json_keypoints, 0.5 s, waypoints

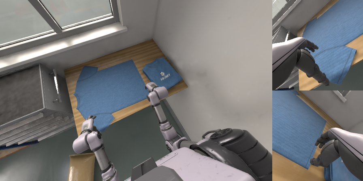R 425 -247 100, 0 0 -100, 100 -3 0, 44, tips 15 17 125, 23 77 126, 5 77 125, -13 77 122, -34 77 109. L 357 256 99, 0 0 -100, -100 3 0, 96, tips 15 12 123, 26 -105 124, 5 -106 125, -16 -106 122, -40 -102 103. Base. Camera 210 -24 856, 33 -16 -93, -43 -90 0
{"right": {"points": [424.4, -247.3, 220.1, 392.5, -246.3, 100.0, 456.8, -248.0, 100.1], "thumb": [15.2, 17.2, 124.6], "index": [23.1, 76.5, 125.6], "middle": [5.0, 76.6, 125.1], "ring": [-13.4, 76.6, 121.8], "little": [-34.4, 77.4, 109.5]}, "left": {"points": [357.0, 256.6, 219.2, 298.6, 258.2, 99.5, 414.5, 254.4, 99.0], "thumb": [15.0, 12.0, 123.1], "index": [25.9, -105.5, 124.4], "middle": [5.0, -106.2, 125.3], "ring": [-16.1, -106.3, 121.7], "little": [-39.7, -102.0, 103.2]}, "base": [0.0, 0.0, 0.000]}

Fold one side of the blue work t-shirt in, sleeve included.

{"right": {"points": [424.4, -247.3, 202.1, 392.3, -246.3, 82.0, 456.9, -248.0, 82.1], "thumb": [15.2, 16.4, 124.3], "index": [23.7, 77.2, 125.6], "middle": [5.0, 76.5, 125.1], "ring": [-13.7, 76.4, 121.8], "little": [-34.0, 77.3, 109.4]}, "left": {"points": [356.6, 256.7, 201.2, 298.6, 258.5, 81.2, 414.5, 254.1, 81.2], "index": [25.9, -105.4, 124.4]}, "base": [0.3, 0.4, 0.000]}
